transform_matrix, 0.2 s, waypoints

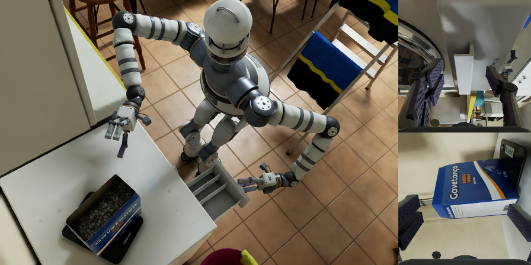R 570 67 1006, 75 67 1, -7 10 -99, 120. L 198 369 755, 88 -48 1, -1 0 100, 66. Camera 732 514 1982, -39 -31 -87, -79 60 14
right matrix: 0.662 -0.070 0.747 0.570 -0.740 0.098 0.665 0.067 -0.119 -0.993 0.013 1.006; gripper: 0.120
left matrix: 0.478 -0.007 0.878 0.198 0.878 -0.001 -0.478 0.369 0.004 1.000 0.006 0.755; gripper: 0.066

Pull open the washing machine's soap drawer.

right matrix: 0.650 -0.066 0.757 0.570 -0.751 0.100 0.653 0.067 -0.119 -0.993 0.015 1.005; gripper: 0.119
left matrix: 0.613 -0.001 0.790 0.174 0.790 -0.005 -0.613 0.405 0.005 1.000 -0.002 0.755; gripper: 0.118
